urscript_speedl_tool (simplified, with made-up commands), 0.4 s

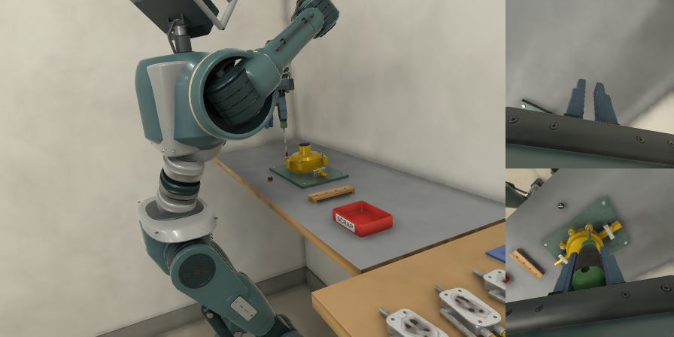R 83 171 1165, 2 100 0, 0 0 100, 32. L 39 250 1446, 0 100 0, 73 0 68, 15. Base. Camera 380, -3 29 96, 99 11 0

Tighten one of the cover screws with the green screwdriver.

right: speedl(in_tool([-0.001, 0.000, -0.037, 0.00, 0.00, -0.01]), a=5)
right: rq_move(255)
left: speedl(in_tool([0.000, 0.000, 0.000, 0.00, 0.00, 0.00]), a=5)
left: rq_move(221)
set_base([0.000, 0.000, 0.000])
